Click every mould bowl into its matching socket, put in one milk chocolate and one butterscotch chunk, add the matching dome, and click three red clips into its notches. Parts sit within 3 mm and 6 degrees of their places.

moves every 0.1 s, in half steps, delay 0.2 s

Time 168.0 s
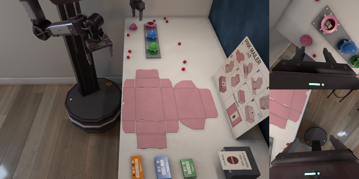C549 R452684462500600500413500450110e374659496 L499704602500600500565500424068e515562604

L492544506e532562479
L496524501
L496510501
hold
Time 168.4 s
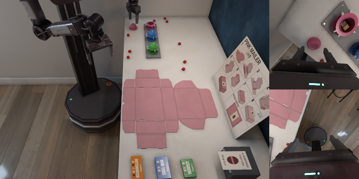C549 R453684462500600500413500450110e374659496 L495714607500600500565500424068e523575599

hold
hold
hold
L497504500
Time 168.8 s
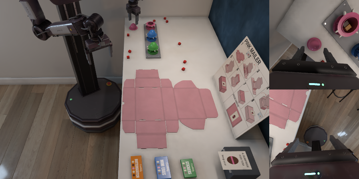C549 R452684462500600500413500450110e374659496 L495715607500600500565500424068e523576599

L496510498
L494522499
L496534501
L498540501
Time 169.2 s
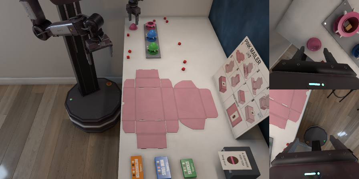C549 R452684462500600500413500450110e374659496 L495717607500600500565500424068e524579598

L498538501
L498526501
L497514500500500500480
hold
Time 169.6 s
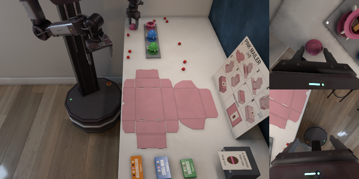C549 R452684462500600500413500450110e374659496 L495725607500600500565500424068e526588596

hold
hold
L498500501
hold
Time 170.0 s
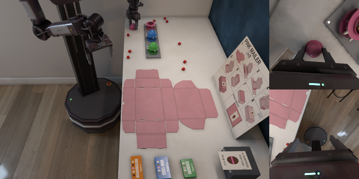C549 R452684462500600500413500450110e374659496 L495726607500600500565500424051e526589596

L498498501
L498492501
L503480500
Re502500499 L517458499e497448505
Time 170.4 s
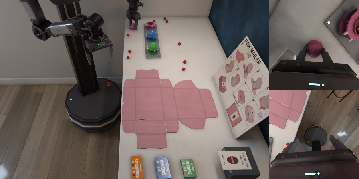C549 R452684462500600500413500450110e374659496 L495726607500600500565500424050e526588596

L535438495
L560434494
L585444489
L598464489
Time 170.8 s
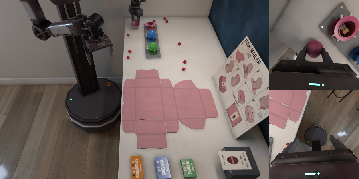C549 R452684462500600500413500450110e374659496 L506713605500600500565500424050e524572597

L596484490
L579496491
L557502494
L530506496
